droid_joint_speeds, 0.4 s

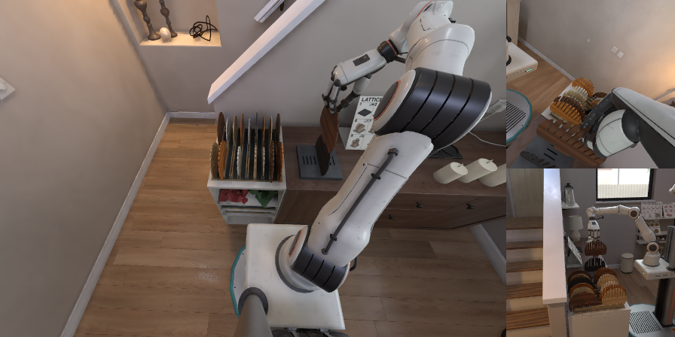R joints 28 26 69 -11 126 -161, 578 -148 386, 1 1 -100, 0 100 1, 0, tips 21 55 176, 34 76 178, 9 76 178, -14 60 80, -31 59 72. Torso joints 578. Base. Camera 12 158 811, 54 2 -84, 3 -100 0

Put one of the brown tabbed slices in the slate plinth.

[0.04, 0.07, -0.10, -0.08, 0.08, -0.07, 1.00, 0.000, 0.000, 0.000, 0.000, 0.000, 0.000, 0.000, 0.000, 0.000, 0.000, 0.000, 0.000, 0.000, 0.000, 0.000, 0.000, 0.000, 0.000, 0.000]
